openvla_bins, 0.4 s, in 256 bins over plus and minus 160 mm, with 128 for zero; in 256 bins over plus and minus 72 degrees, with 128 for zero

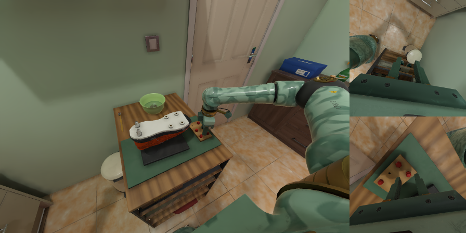R 155 72 621, 0 73 68, -7 68 -73, 36. L -547 153 266, -11 67 74, -59 -64 49, 34. Base. Head -26 43. Camera 555, 0 -74 -68

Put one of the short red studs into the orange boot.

123 148 146 128 128 128 83 128 128 128 128 128 128 78 128 128 128 128 128
